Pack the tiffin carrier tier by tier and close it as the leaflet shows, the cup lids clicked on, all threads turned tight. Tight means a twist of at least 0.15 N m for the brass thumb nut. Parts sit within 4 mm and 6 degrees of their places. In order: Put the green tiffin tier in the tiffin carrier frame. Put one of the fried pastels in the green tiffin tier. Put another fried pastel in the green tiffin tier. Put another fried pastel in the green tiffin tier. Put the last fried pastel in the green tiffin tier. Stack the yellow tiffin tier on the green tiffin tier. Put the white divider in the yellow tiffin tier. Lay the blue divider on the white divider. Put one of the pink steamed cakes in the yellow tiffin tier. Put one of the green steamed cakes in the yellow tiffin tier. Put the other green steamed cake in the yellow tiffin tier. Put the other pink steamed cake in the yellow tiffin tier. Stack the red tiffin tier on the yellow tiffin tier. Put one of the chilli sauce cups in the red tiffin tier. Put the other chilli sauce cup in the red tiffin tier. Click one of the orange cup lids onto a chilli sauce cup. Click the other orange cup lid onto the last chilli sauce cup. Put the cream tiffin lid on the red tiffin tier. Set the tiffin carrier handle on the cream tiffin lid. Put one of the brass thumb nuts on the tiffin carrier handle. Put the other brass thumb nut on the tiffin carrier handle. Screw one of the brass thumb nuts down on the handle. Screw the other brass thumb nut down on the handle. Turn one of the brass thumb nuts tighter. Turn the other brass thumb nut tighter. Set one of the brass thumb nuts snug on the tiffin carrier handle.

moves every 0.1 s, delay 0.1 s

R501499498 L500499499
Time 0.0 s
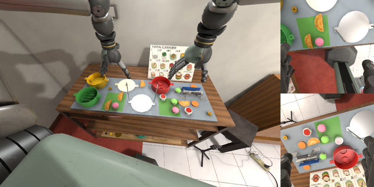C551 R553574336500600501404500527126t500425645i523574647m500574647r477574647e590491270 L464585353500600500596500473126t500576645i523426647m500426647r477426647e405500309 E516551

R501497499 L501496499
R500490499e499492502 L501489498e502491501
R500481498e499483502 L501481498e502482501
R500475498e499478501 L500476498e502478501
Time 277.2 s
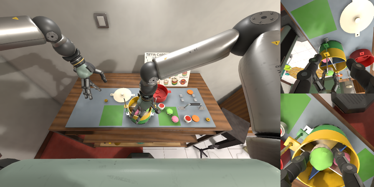C552 R505632321499600506429504429039t500459646i523593637m500515656r477593637e572526317 L439603343536593490542493591045t500544645i523408637m500482657r477408637e376521285 E500552

R501505498
R501505498
R501505499
R501505499
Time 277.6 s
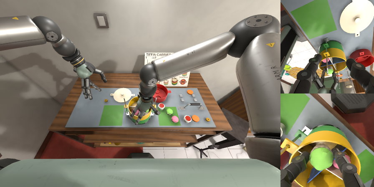C552 R505635321499600506429503430039t500459646i523593637m500515656r477593637e571528317 L439603343536593490542493591045t500544645i523408637m500482657r477408637e376521285 E500552

R501504499
R501504499
R501505499
R501505499
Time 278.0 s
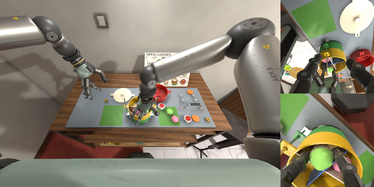C552 R505637321499600506429504429039t500459646i523593637m500515656r477593637e571530318 L439603343536593490542493590045t500544645i523408637m500482657r477408637e376521285 E500552

R501505499
R501505499
R501505499
R501504499
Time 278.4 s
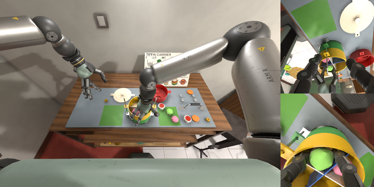C552 R505640321499600506429504429039t500459646i523593637m500515656r477593637e570531318 L439603343536593490542493591045t500544645i523408637m500482657r477408637e376521284 E500552

R501504498
R501505498
R501505499
R501505499
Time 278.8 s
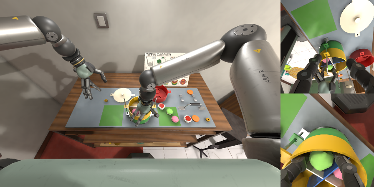C552 R505642321499600506429504429039t500459646i523593637m500515656r477593637e570533319 L439603343537593490542493591045t500544645i523408637m500482657r477408637e376521285 E500552

R500505499
R500505499
R501503499
hold
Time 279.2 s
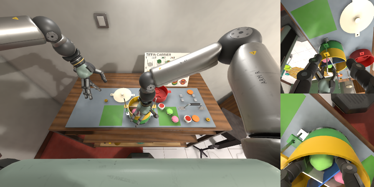C552 R505645321499600506429504429039t500459646i523593637m500515656r477593637e569535319 L439603343537593490542493591045t500544645i523408637m500482657r477408637e376521284 E500552

hold
Rt500491500m500499500
Rt500490500m500499500
Rt500490500m500501500
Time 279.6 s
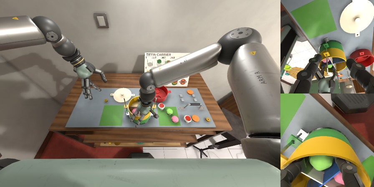C552 R505645321499600506429504429041t500456646i523593637m500515656r477593637e569535319 L439603343537593490542493591045t500544645i523408637m500482657r477408637e376521285 E500552

Rt500490499m500501500
hold
hold
hold
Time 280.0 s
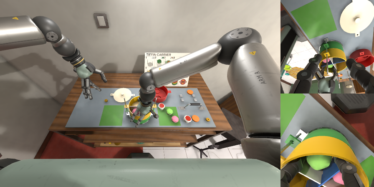C552 R505645321499600506429503429045t500451646i523593637m500513656r477593637e569535319 L439603343537593490542493591045t500544645i523408637m500482657r477408637e376521285 E500552

Rt500495499
Rt500497498
Rt500498498
Rt500499499
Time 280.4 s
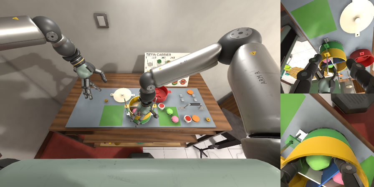C552 R505645321499600506429503429045t500450645i523593637m500513656r477593637e569535319 L439603343536593490542493591045t500544645i523408637m500482657r477408637e376521285 E500552

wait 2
R500499497
R499499497
R499497497
R499495497t500502502
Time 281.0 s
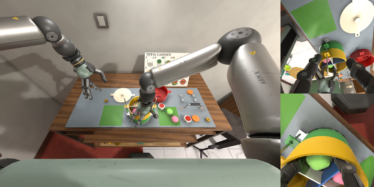C552 R505645320499600506429504429045t500450645i523593637m500513656r477593637e569535319 L439603343536593490542493591045t500544645i523408637m500482657r477408637e376521284 E500552

R499494497
R500494497
R500495498t500500501
R500496499t500499500
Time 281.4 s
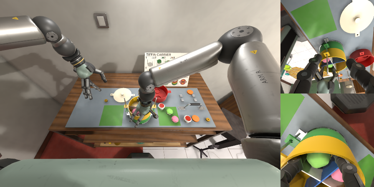C552 R504643320499600506429504430046t500452646i523593637m500515656r477593637e569534319 L439603343537593490542493591045t500544645i523408637m500482657r477408637e376521284 E500552

R501497499
hold
Rt500500499
Rt500502499
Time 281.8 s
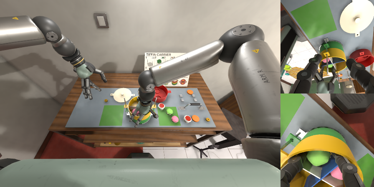C552 R504642320499600506429504429046t500452646i523593637m500515656r477593637e569533319 L439603343537593490542493591045t500544645i523408637m500482657r477408637e376521285 E500552

hold
R500499499t500502499
R500494499
R500487499
R501480499
R502475499
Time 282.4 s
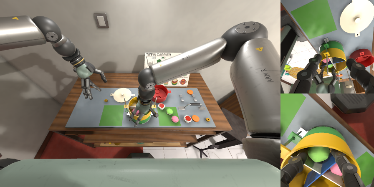C552 R504638320499600506429504429044t500454645i523593637m500515656r477593637e569532318 L439603343537593490542493591045t500544645i523408637m500482657r477408637e376521284 E500552

R502472500
R502473500
R501482500
R501492499
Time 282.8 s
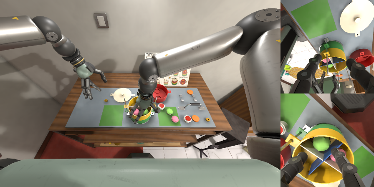C552 R504627320498600506429503430044t500454645i523593637m500515656r477593637e572525316 L439603343537593490542493590045t500544645i523408637m500482657r477408637e376521285 E500552

hold
R501500499
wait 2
Rt500493500
hold
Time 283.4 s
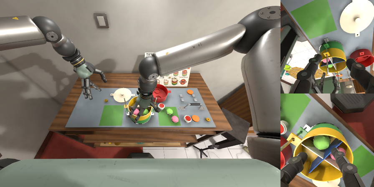C552 R504626320499600506429503430044t500454645i523593637m500515656r477593637e572524316 L439603343536593490542493590045t500544645i523408637m500482657r477408637e376521285 E500552

hold
Rt500495500
Rt500496500
Rt500496500
Rt500496500
hold
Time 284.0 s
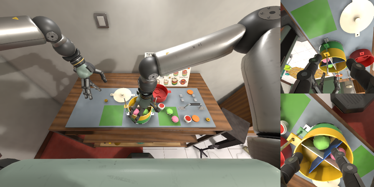C552 R504626320499600506429503430054t500444645i523593637m500515656r477593637e572524316 L439603343537593490542493591045t500544645i523408637m500482657r477408637e376521285 E500552

hold
R501494499t500499500
R501486499
R501474499e503482493
R501463499
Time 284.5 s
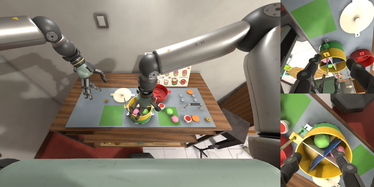C552 R504622320499600506429503430055t500443645i523593637m500515656r477593637e573523315 L439603343537593490542493591045t500544645i523408637m500482657r477408637e376521284 E500552

R503452499500499500500
R508448501500497500500e511461477
R526458504500492500500e525466473
R544474507500487500500e541483474
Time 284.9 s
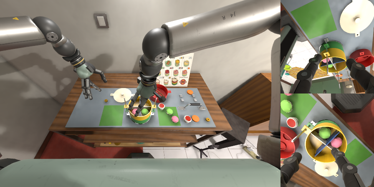C552 R507602321498600507432504427055t500443645i523593637m500515656r477593637e577509308 L439603343537593490542493590045t500544645i523408637m500482657r477408637e376521284 E500552

R555489509499484500500e549498477
R559498510500484500500
R556509509500484500500
R550519508500485500500
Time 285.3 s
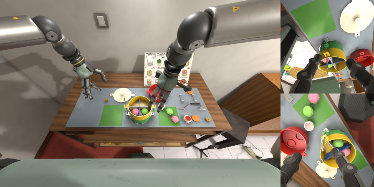C552 R530598325497600506450503413055t500443645i523593637m500515656r477593637e597506297 L439603344536593490542493590045t500544645i523408637m500482657r477408637e376521285 E500552

R536535505500489499500e525521496
R523548503501492499500e514529507
R517554503501494500500
R516555502500495500500
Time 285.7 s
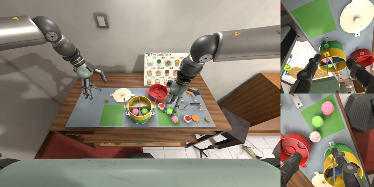C552 R544616328496600505465503406055t500443645i523593637m500515656r477593637e609516295 L439603344536593490542493591045t500544645i523408637m500482657r477408637e376521285 E500552

R517555501500496500500
R516553501501496500500
R514547501501496500500
R511539501501497500500e506530503
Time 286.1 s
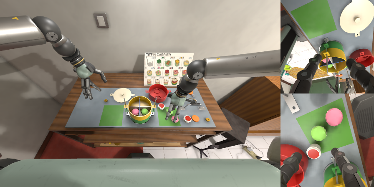C552 R551640329496600504471503404055t500443645i523593637m500515656r477593637e613531298 L439603343536593490542493591045t500544645i523408637m500482657r477408637e376521284 E500552

R508527500501498500500e507526500
R505516500e505518499
R502507500
R500501499500499500500
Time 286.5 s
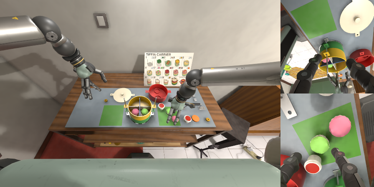C552 R554650330496600505474503404055t500443645i523593637m500515656r477593637e615541299 L439602343536593490542493591045t500544645i523408637m500482657r477408637e376520284 E500552

hold
hold
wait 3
R499499499
hold
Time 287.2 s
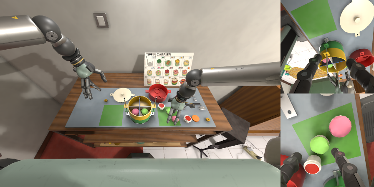C552 R554650330496600504475503403055t500443645i523593637m500515656r477593637e615542299 L439602343536593490542493591045t500544645i523408637m500482657r477408637e376520284 E500552

hold
hold
R501506501e497501504 Le501496503
R502513502
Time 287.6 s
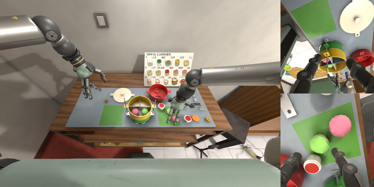C552 R554650330496600504475503403055t500443645i523593637m500515656r477593637e615542299 L439603343536593490542493590045t500544645i523408637m500482657r477408637e376521285 E500552

R502521502
R501526500
R500521500
R500514499
